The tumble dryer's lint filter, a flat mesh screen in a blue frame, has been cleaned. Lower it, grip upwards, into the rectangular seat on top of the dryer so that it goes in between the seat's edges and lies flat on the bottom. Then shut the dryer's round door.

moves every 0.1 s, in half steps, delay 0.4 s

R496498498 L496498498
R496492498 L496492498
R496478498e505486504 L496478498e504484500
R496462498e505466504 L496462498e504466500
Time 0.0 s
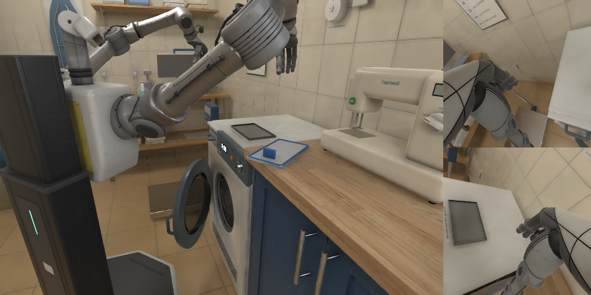C520 R549511481500600500545500589103t509490633i525612635m507613635r489613631e510489379 L469511585500600500455500411104t509510633i525388635m506387635r489387631e373483554

R496450498e507458505 L496450498e505456498
R494446498e510462507 L496446498e508458497
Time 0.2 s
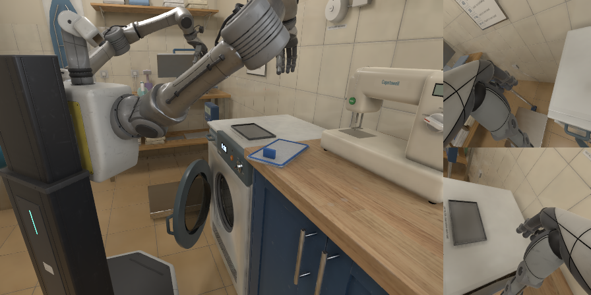C520 R549511481500600500545500589103t509490633i525612635m507613635r489613631e510489379 L469511585500600500455500411104t509510633i525388635m506387635r489387631e373483554

R496448498e508462506 L496450498e507458499
R498460499e504458502 L498460499e504460502
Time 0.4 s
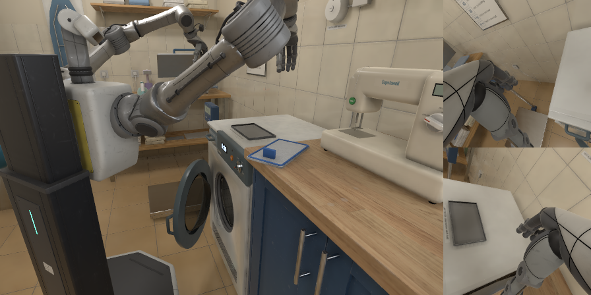C520 R549509481500600500545500589103t509490633i525612635m507613635r489613631e510488379 L469509585500600500455500411104t509510633i525388635m506387635r489387631e373481554

R498476499e500466500 L496476500e503472503
L496492500
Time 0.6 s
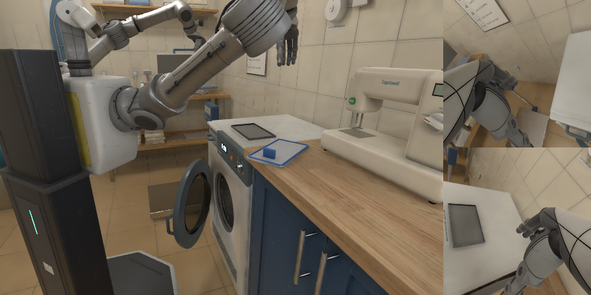C520 R549502481500600500545500589103t509490633i525612635m507613635r489613631e510483379 L469503585500600500455500411104t509510633i525388635m506387635r489387631e373476554

hold
hold
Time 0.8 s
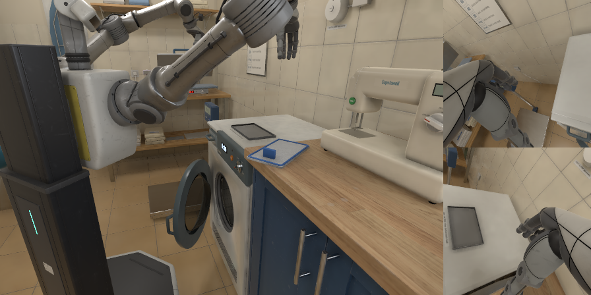C520 R549497481500600500545500589103t509490633i525612635m507613635r489613631e511479380 L469498585500600500455500411104t509510633i525388635m506387635r489387631e373471553

hold
R495498496500498500500
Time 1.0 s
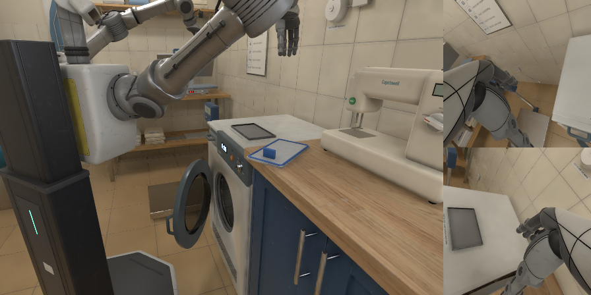C520 R549496481500600500545500589103t509490633i525612635m507613635r489613631e510474379 L469496585500600500455500411104t509510633i525388635m506387635r489387631e373468554

R493506486500490500500t501503501i500496501m500496500r500496500
R491514476501482498500t501507501i500493501m500493500r500493500
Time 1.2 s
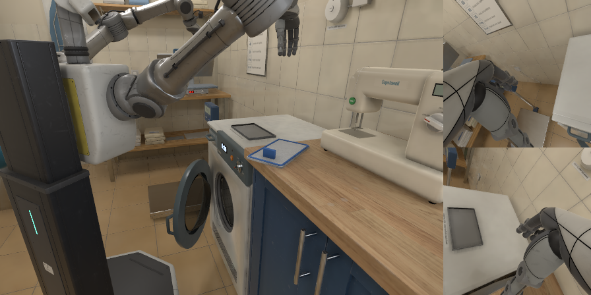C520 R549496481500600500545500589103t509490633i525612635m507613635r489613631e510474379 L469496585500600500455500411104t509510633i525388635m506387635r489387631e373468554

R487520468501474498500t502510501i500491500m500490500r500490500
R485522463500466500500t502510500i500490499m500489500r500490500
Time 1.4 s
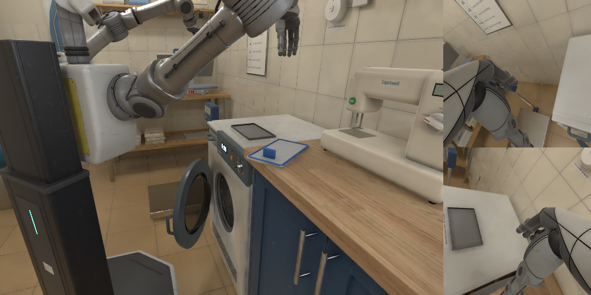C520 R549496481500600500545500589103t509490633i525612635m507613635r489613631e510474379 L469496585500600500455500411104t509510633i525388635m506387635r489387631e373468554

R485524463499462502500t501509499i500490499m500489500r500489500
R488524467500462500500t501509500i500490500m500489500r500489500
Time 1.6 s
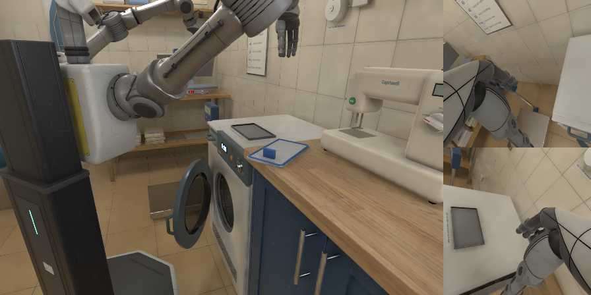C520 R548497479500600500541500591102t509491634i525610636m507610635r489611631e510474378 L469496585500600500455500411104t509510633i525388635m506387635r489387631e373468554

R490522467500462500500t502509500i500490500m500489500r500489500
R487520468497462501500t502510500i500490500m500489500r500490500 L496498498
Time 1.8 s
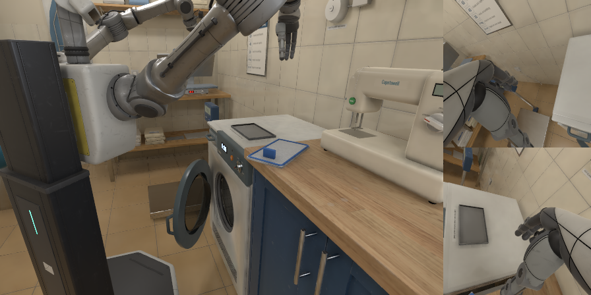C520 R547500476500600500531500595088t510499634i525603636m507604635r489604631e507474375 L469496585500600500455500411104t509510633i525388635m506387635r489387631e373468554

R487520470497462501500t502509500i500495500m500495500r500495500
R489520471498462499500t500503500i500495500m500496500r500496500
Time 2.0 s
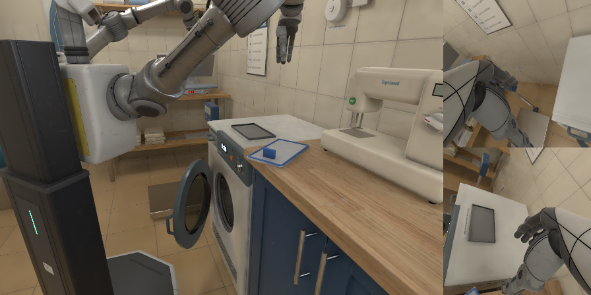C520 R546502472500600500517500599075t511505634i525596635m506597635r489597631e505474372 L469496585500600500455500411104t509510633i525388635m506387635r489387631e373468554

R490518472500462500500t500503500m500498500
R490518472499462502500t500503500r500498500
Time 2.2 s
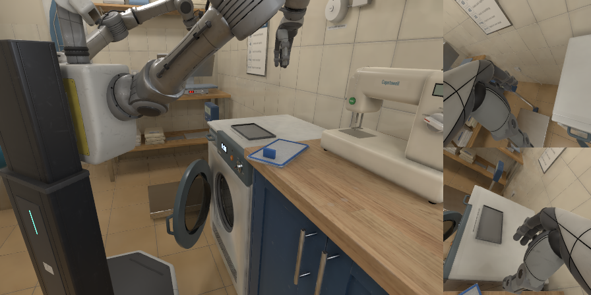C520 R545505469500600501503499600063t512510634i525590635m506590635r489590631e505476370 L469496585500600500455500411104t509510633i525388635m506387635r489387631e373468554

R488518473497462501500t501514498i500492499m500495499
R490518474498462499500t500501500i500500501m500499500
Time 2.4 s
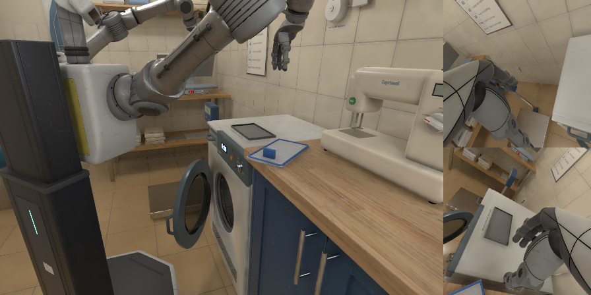C520 R544507466500600500489500599054t513516634i525586635m506586635r489587631e505477370 L469496585500600500455500411104t509510633i525388635m506387635r489387631e373468554

R490516474498460499500i500502500m500501500
R490516474497460501500
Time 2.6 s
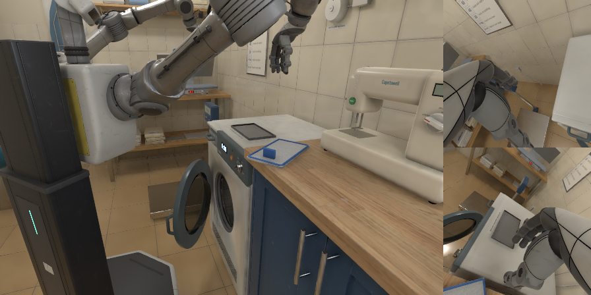C520 R544509463500600501475499597051t513516634i525584635m506584635r489585631e505478369 L469496585500600500455500411104t509510633i525388635m506387635r489387631e373468554

R490516474497462501500m500501500
R491518475497462501500
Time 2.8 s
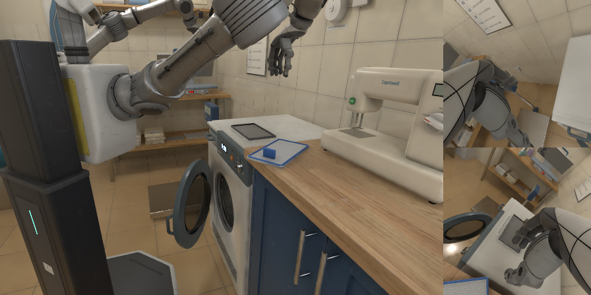C520 R543512460500600501462500593041t514524633i525580635m506582635r489585631e506480369 L469496585500600500455500411104t509510633i525388635m506387635r489387631e373468554

R491518475499462502500
R489516476500462500500
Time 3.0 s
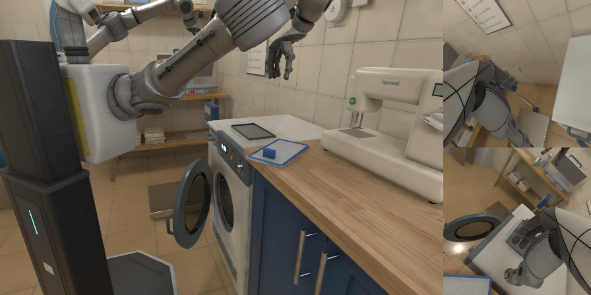C520 R542514458501600501449500586047t514520634i525583635m506583635r489585631e507481369 L469496585500600500455500411104t509510633i525388635m506387635r489387631e373468554

R489516476498462499500
R489516476498462499500
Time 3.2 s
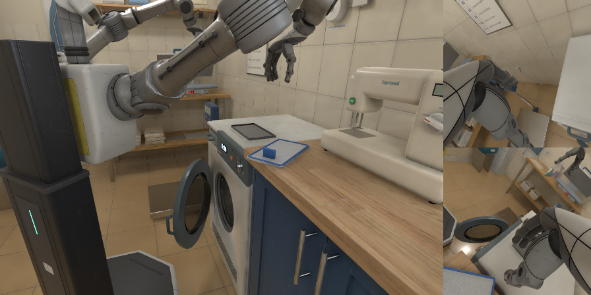C520 R541516455500600500437500578049t513519634i525583635m506584635r489585631e508482370 L469496585500600500455500411104t509510633i525388635m506387635r489387631e373468554

R491516476497462501500
R491516476497462501500
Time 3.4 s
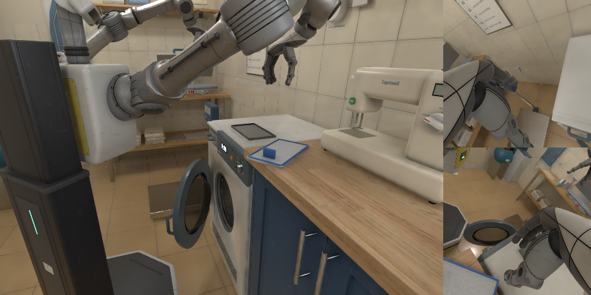C520 R541518452500600501427499568049t513518634i525584635m506584635r489584631e510482370 L469496585500600500455500411104t509510633i525388635m506387635r489387631e373468554

R491516475498462499500
R490516474498462499500
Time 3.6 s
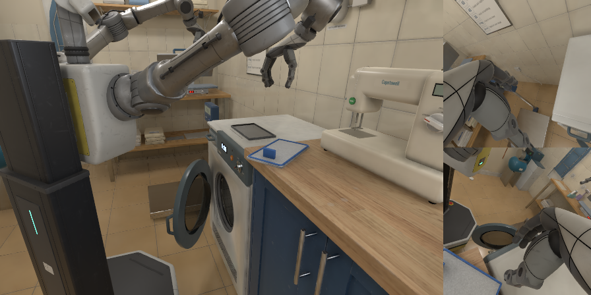C520 R540520450500600501418500557049t513518634i525584635m506584635r489584631e510483371 L469496585500600500455500411104t509510633i525388635m506387635r489387631e373468554

R489516476498462499500
R489516476500462500500
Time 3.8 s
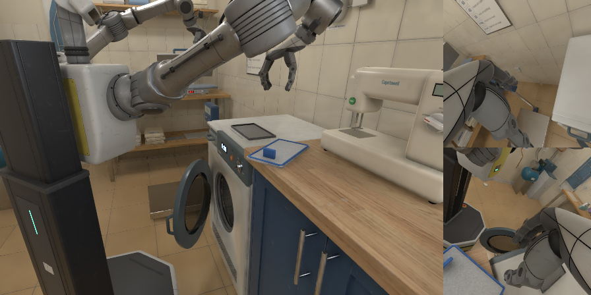C520 R539521448500600501411500545049t513518634i525584635m506584635r489584631e511484372 L469496585500600500455500411104t509510633i525388635m506387635r489387631e373468554

R490518474500462500500
R490518474498462499500
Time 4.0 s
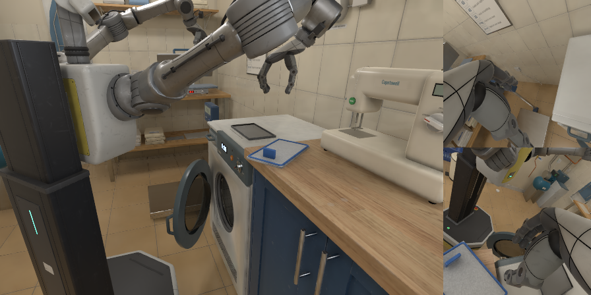C520 R538524445500600500405500532049t513518634i525584635m506584635r489584631e512484372 L469496585500600500455500411104t509510633i525388635m506387635r489387631e373468554

R491518476498462499500
R491518476498462499500
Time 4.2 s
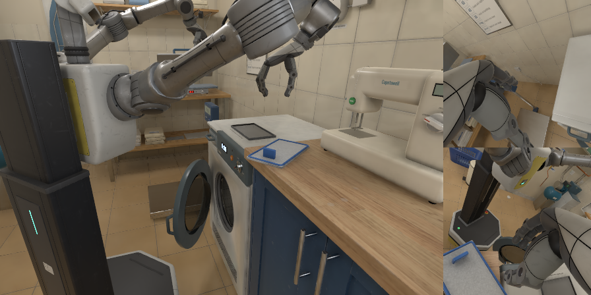C520 R537525442500600500402500519049t513518634i525584635m506584635r489584631e513484373 L469496585500600500455500411104t509510633i525388635m506387635r489387631e373468554

R490520474498462499500
R490520474500462500500
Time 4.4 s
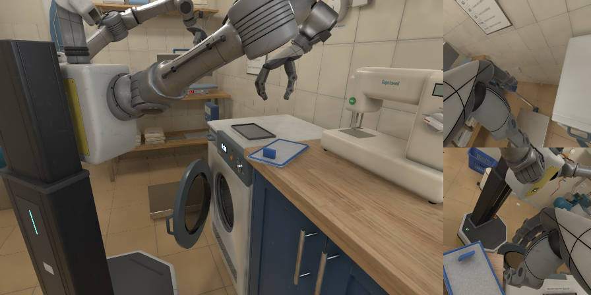C520 R537528440500600501400500505049t513518634i525584635m506584635r489584631e513485373 L469496585500600500455500411104t509510633i525388635m506387635r489387631e373468554

R490522474500462500500e497490503
R490524474498462499500e494484504
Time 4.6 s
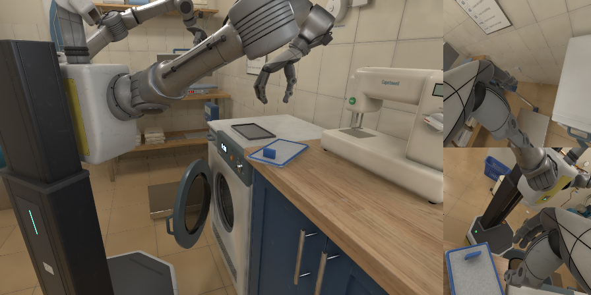C520 R536530437500600501400500491049t513518634i525584635m506584635r489584631e513485373 L469496585500600500455500411104t509510633i525388635m506387635r489387631e373468554

R489526476498462499500e495486502
R489526476500462500500
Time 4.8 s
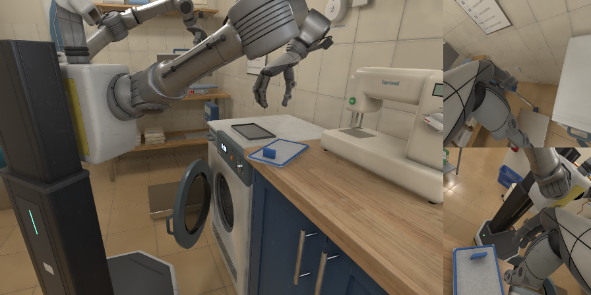C520 R535532434500600500403500477049t513518634i525584635m506584635r489584631e513485373 L469496585500600500455500411104t509510633i525388635m506387635r489387631e373468554

R490530474500462500500
R491534476498462499500
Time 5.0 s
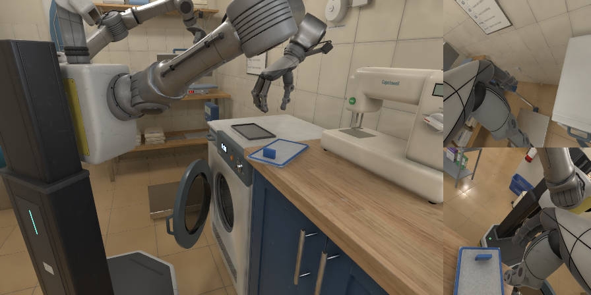C520 R535534433500600501406500467049t513518634i525584635m506584635r489584631e512484372 L469496585500600500455500411104t509510633i525388635m506387635r489387631e373468554

R492538479498462499500
R492540483500466500500
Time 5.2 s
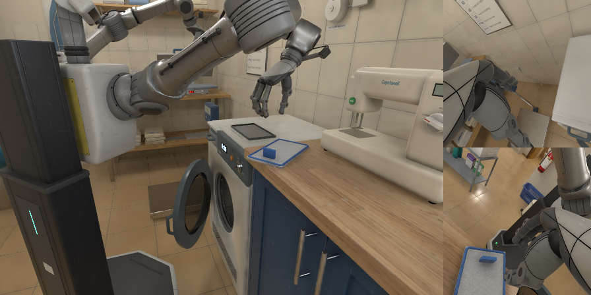C520 R533538429500600500413500451049t513518634i525584635m506584635r489584631e511482372 L469496585500600500455500411104t509510633i525388635m506387635r489387631e373468554

R494540489501474498500
R496536494501484498500
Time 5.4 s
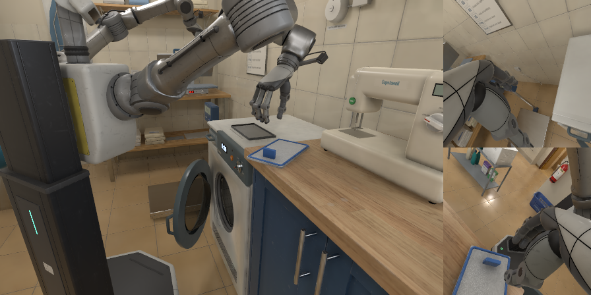C520 R533542427500600501421500439049t513518634i525584635m506584635r489584631e510482371 L469496585500600500455500411104t509510633i525388635m506387635r489387631e373468554

R496520498
hold
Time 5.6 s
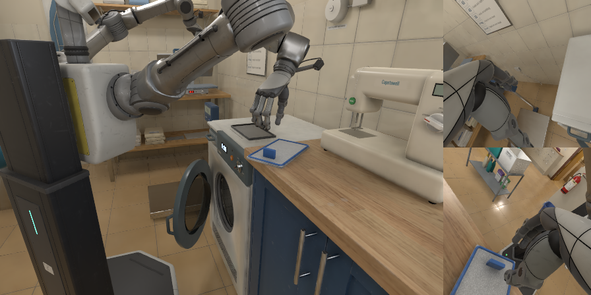C520 R532546425500600500430500428049t513518634i525584635m506584635r489584631e510482371 L469496585500600500455500411104t509510633i525388635m506387635r489387631e373468554

R496498500500500500500
hold
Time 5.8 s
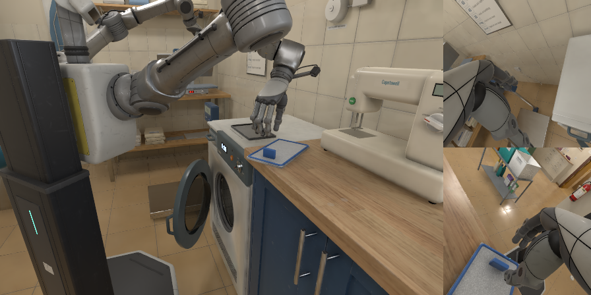C520 R532551424500600500437500423049t513518634i525584635m506584635r489584631e509482371 L469496585500600500455500411104t509510633i525388635m506387635r489387631e373468554

hold
hold
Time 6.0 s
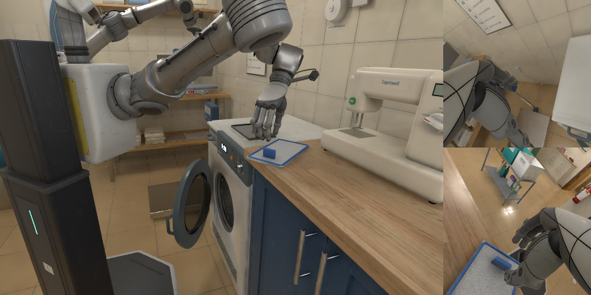C520 R532552424500600500438500422049t513518634i525584635m506584635r489584631e510482371 L469496585500600500455500411104t509510633i525388635m506387635r489387631e373468554

R496496498
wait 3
R496510498t501504500i500497500m500497500r500496500
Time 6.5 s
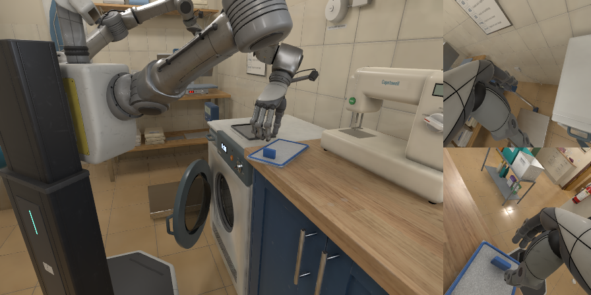C520 R532552424500600500438500422049t513518634i525584635m506584635r489584631e510482371 L469496585500600500455500411104t509510633i525388635m506387635r489387631e373468554

R497526497t501505500i500494500m500495500r500493500
R497538497i500491500m500495500r500495500
R497544497498500499500t501504500i500496500m500495500r500495500
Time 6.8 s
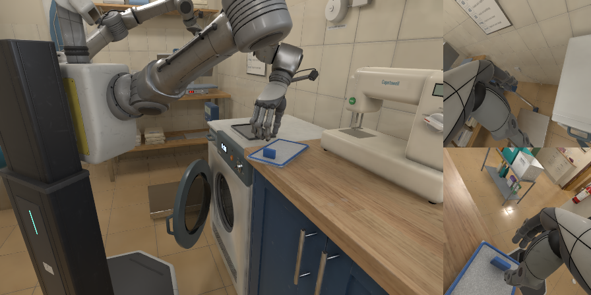C520 R532552424500600500438500422049t513518634i525584635m506584635r489584631e510482371 L469496585500600500455500411104t509510633i525388635m506387635r489387631e373468554

R496542498t501504500i500496500m500495500r500496500
R496538498m500496500
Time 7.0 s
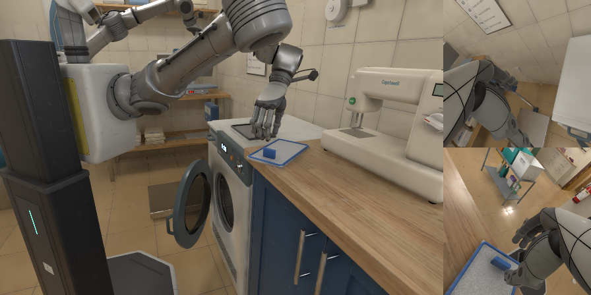C520 R532553424500600500438500422048t513519634i525583635m506583635r489584631e510482371 L469496585500600500455500411104t509510633i525388635m506387635r489387631e373468554

R496528498m500499500r500498500
R496518498t501513497i499493499m500497499
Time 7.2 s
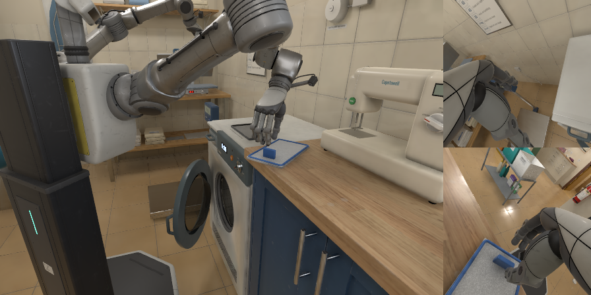C520 R532556423500600500438500422041t514522634i525579635m506580635r489580631e510482371 L469496585500600500455500411104t509510633i525388635m506387635r489387631e373468554

Rt500501500i500500501m500499500
R498500499t500507498i500496499m500497499
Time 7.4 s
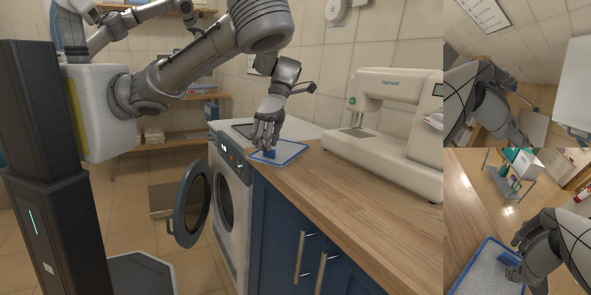C520 R532562423500600499438499422035t514525634i525576635m506576635r489576631e512482373 L469496585500600500455500411104t509510633i525388635m506387635r489387631e373468554

Rt499495502i501503501m500501501
Rt499496501i500502500
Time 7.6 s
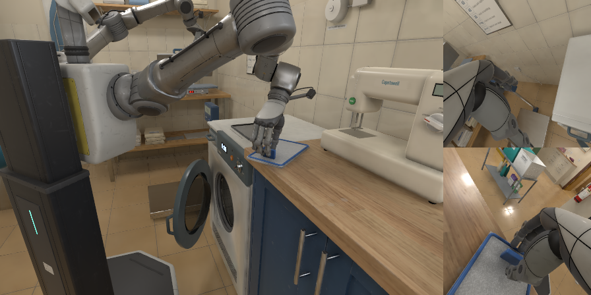C520 R531565423500600499438499422032t515526634i525574635m506574635r489575631e512483373 L469496585500600500455500411104t509510633i525388635m506387635r489387631e373468554

Rt500503501i500493500m500492501
Rt503516499i501492500m500491499
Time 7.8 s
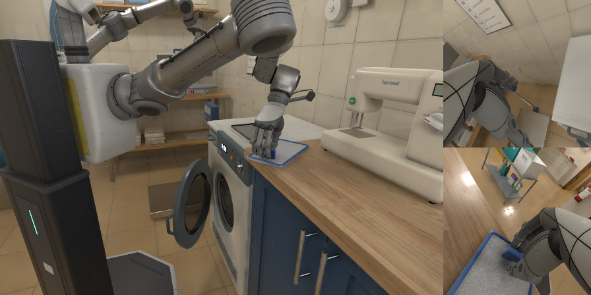C520 R531567423500600499438499422022t516533633i524571635m506573635r489574631e513483374 L469496585500600500455500411104t509510633i525388635m506387635r489387631e373468554

Rt503517499i501492500m500490498
Ri499491498m500489496
Rt501508499i498490498m500489497
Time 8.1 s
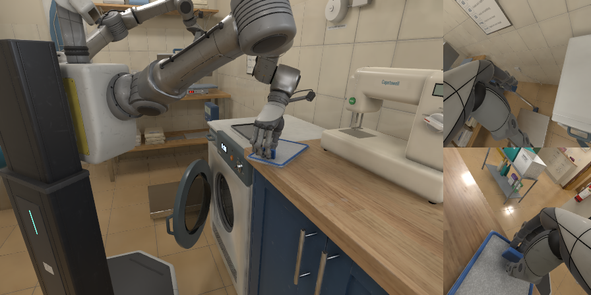C520 R531567423500600499438500422027t515529634i525572635m506573635r489574631e513483374 L469496585500600500455500411104t509510633i525388635m506387635r489387631e373468554

Rt502512497i498489497m500489497
Rt504518494i498488496m499489496
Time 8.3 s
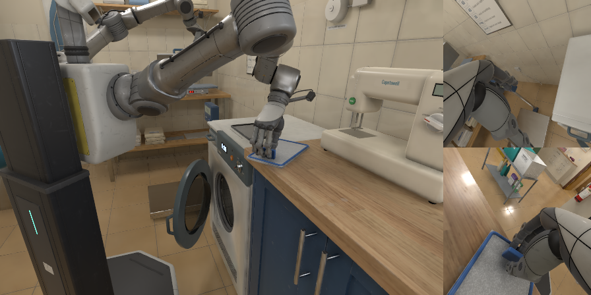C520 R531567423500600499438500422015t516535634i525566635m506567636r489574631e513483374 L469496585500600500455500411104t509510633i525388635m506387635r489387631e373468554

Rt504522492
Rt505524491
